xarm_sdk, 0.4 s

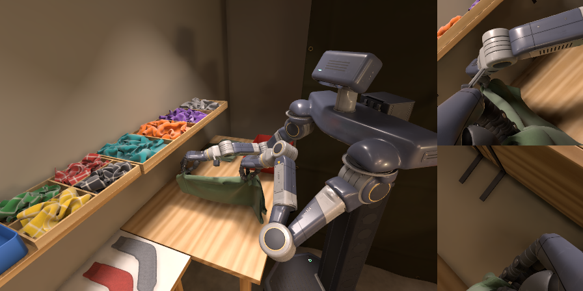R 629 -264 200, 58 -8 -81, 81 -10 58, 0, tips 18 38 124, 22 54 127, 3 50 127, -13 47 122, -27 49 109. L 342 -104 239, 17 -17 -97, -67 70 -24, 4, tips 17 -33 125, 21 -54 127, 2 -52 126, -12 -47 122, -27 -49 109. Base. Camera 525 676 801, -7 -89 -46, -99 11 -6
right.set_servo_cartesian([629.1, -263.6, 199.5, 144.4, 0.1, 82.6])
right.set_gripper_position(0)
right.move_thumb(18.4, 37.6, 123.8)
right.move_index(22.3, 54.2, 126.8)
right.move_middle(2.7, 49.7, 126.8)
right.move_ring(-12.5, 46.9, 122.0)
right.move_little(-27.2, 49.1, 109.4)
left.set_servo_cartesian([342.3, -104.0, 238.9, -166.0, 0.2, -136.2])
left.set_gripper_position(40)
left.move_thumb(17.3, -33.4, 124.8)
left.move_index(21.5, -54.0, 126.7)
left.move_middle(1.8, -51.7, 126.3)
left.move_ring(-12.4, -46.8, 121.6)
left.move_little(-27.2, -49.2, 109.2)
base.move(0.0, 0.0, 0.0)

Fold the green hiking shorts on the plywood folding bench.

right.set_servo_cartesian([648.2, -231.6, 172.9, 150.9, -0.3, 81.2])
right.move_thumb(21.4, 79.3, 99.1)
right.move_index(17.2, 22.8, 110.6)
right.move_middle(5.0, 35.1, 117.6)
right.move_ring(-12.5, 46.7, 121.9)
right.move_little(-27.2, 49.5, 109.3)
left.set_servo_cartesian([362.0, -71.0, 205.0, -168.4, -0.1, -133.4])
left.set_gripper_position(0)
left.move_thumb(21.6, -79.3, 98.9)
left.move_index(17.6, -23.7, 111.0)
left.move_middle(5.4, -36.3, 117.7)
left.move_ring(-12.3, -46.4, 121.4)
left.move_little(-27.1, -49.2, 109.2)
base.move(0.2, 0.1, 0.0)
